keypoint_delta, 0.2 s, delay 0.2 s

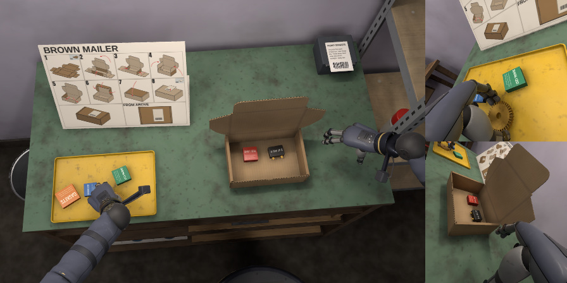R 389 1143 413, -7 100 5, -82 -9 56, 96, tips 15 -12 123, 24 105 124, 7 106 125, -10 40 66, -21 39 60. L -300 1247 286, 0 100 0, 65 0 -76, 55, tips 15 -11 125, 24 -80 126, 6 -81 125, -10 -40 65, -21 -39 59. Base. Camera 1266, 0 93 36, 100 0 0

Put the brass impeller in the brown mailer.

R500500500496500503504500498t500501500i500500500m500500500r500500500l500500500 L500472500490499513510500488t501485498i499508499m500509498r500500496l501500496 B500500500
